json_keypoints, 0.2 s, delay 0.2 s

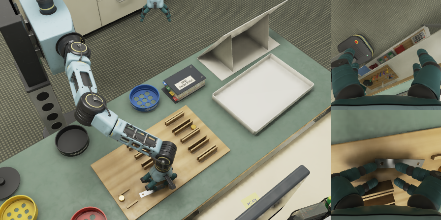R 152 -734 6, -18 -1 -98, -98 -1 18, 31, tips 19 -24 109, 19 24 109, -19 24 109, -19 -24 109. L 569 50 106, 0 1 -100, 88 -48 -1, 112, tips 19 72 127, 19 -72 127, -19 -72 127, -19 73 127. Base. Camera -91 -1235 1297, 28 51 -81, 87 -49 0
{"right": {"points": [174.0, -732.9, 124.1, 177.6, -733.5, 1.4, 126.9, -734.0, 10.7], "thumb": [18.6, -23.5, 109.2], "index": [18.6, 24.1, 108.9], "middle": [-18.6, 24.4, 109.1], "ring": [-18.6, -24.3, 108.9]}, "left": {"points": [569.6, 48.5, 226.5, 627.1, 17.7, 106.2, 511.8, 81.4, 106.8], "thumb": [18.9, 72.1, 127.0], "index": [18.6, -72.4, 127.4], "middle": [-18.6, -72.3, 127.3], "ring": [-18.6, 72.5, 127.0]}, "base": [0.0, 0.0, 0.000]}

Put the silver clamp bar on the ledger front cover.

{"right": {"points": [147.4, -733.4, 158.2, 169.1, -732.3, 37.3, 116.6, -733.8, 39.3], "thumb": [18.6, -24.6, 109.3], "index": [18.6, 24.3, 108.9], "middle": [-18.6, 24.6, 109.2], "ring": [-18.6, -23.3, 110.8]}, "left": {"points": [569.6, 47.8, 226.5, 627.2, 17.0, 106.1, 511.9, 80.7, 106.8], "thumb": [18.9, 73.0, 126.7], "index": [18.6, -72.7, 126.9], "middle": [-18.6, -72.5, 127.0], "ring": [-18.6, 72.5, 126.7]}}
